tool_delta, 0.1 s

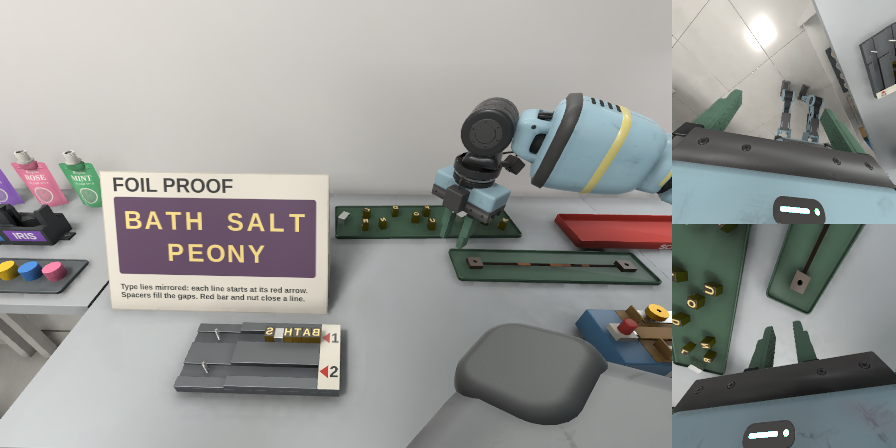R 222 373 445, -2 100 0, 58 1 -81, 26. L -317 145 -35, 0 100 -1, 76 0 65, 110. Base. Head -40 38. Camera 1251, 0 61 79, 100 0 0

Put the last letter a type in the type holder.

R559501500500501546500 L500500500 B500500500 E501500
